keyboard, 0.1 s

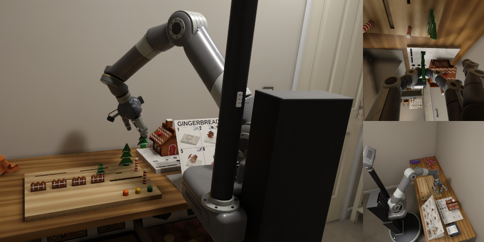R -139 414 1287, 40 86 32, -50 -9 86, 2, tips 0 -14 175, 30 101 174, 0 11 177, -30 95 177. Base. Camera 594, 2 26 96, 100 -7 0

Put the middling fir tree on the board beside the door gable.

> d15 f11 w15 q1 x2
